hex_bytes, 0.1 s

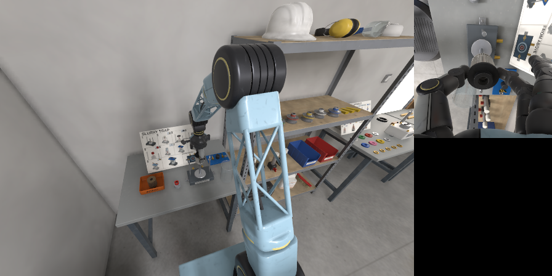R -47 652 662, -1 100 3, -29 -3 96, 47, tips 0 -37 175, 30 94 176, 0 34 178, -30 95 176. Camera 1657, 0 61 79, 100 0 0

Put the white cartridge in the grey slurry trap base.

8007FF828800800800C9B800800800800800800800800800800800800
